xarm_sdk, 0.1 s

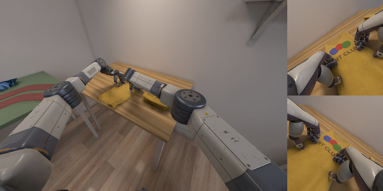R 700 185 18, 9 19 -98, 97 -22 5, 38, tips 15 21 124, 21 73 125, 4 74 125, -12 73 122, -28 76 109. L 762 304 18, -6 -17 -98, -86 52 -4, 37, tips 16 -21 124, 21 -73 125, 4 -73 125, -13 -73 122, -27 -76 110. Base. Head 9 40. Camera 132 13 455, 76 12 -64, 16 -99 0
right.set_servo_cartesian([700.0, 185.1, 18.1, 177.3, -11.7, 77.8])
right.set_gripper_position(335)
right.move_thumb(15.3, 20.8, 123.9)
right.move_index(21.0, 73.4, 125.2)
right.move_middle(4.3, 73.8, 124.6)
right.move_ring(-12.2, 73.4, 121.7)
right.move_little(-27.7, 75.6, 109.2)
left.set_servo_cartesian([762.4, 304.2, 18.5, -177.8, -9.9, -121.5])
left.set_gripper_position(330)
left.move_thumb(15.8, -21.0, 124.2)
left.move_index(20.9, -73.3, 125.3)
left.move_middle(4.2, -73.2, 125.1)
left.move_ring(-12.9, -73.3, 121.7)
left.move_little(-27.4, -75.8, 109.6)
base.move(0.0, 0.0, 0.0)
head.move(9.2, 40.1)

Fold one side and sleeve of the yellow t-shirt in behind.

right.set_servo_cartesian([700.9, 185.2, 18.1, 177.7, -11.6, 77.6])
right.set_gripper_position(342)
right.move_thumb(15.0, 20.0, 124.1)
right.move_index(21.0, 73.5, 125.1)
right.move_middle(4.2, 73.8, 124.9)
right.move_ring(-12.4, 73.9, 121.9)
right.move_little(-27.7, 75.8, 109.2)
left.set_servo_cartesian([762.4, 304.1, 20.1, -178.0, -10.0, -121.5])
left.set_gripper_position(339)
left.move_thumb(15.3, -20.5, 124.3)
left.move_index(20.9, -73.6, 125.3)
left.move_middle(4.1, -73.7, 125.2)
left.move_ring(-12.8, -73.5, 121.7)
left.move_little(-27.4, -76.0, 109.6)
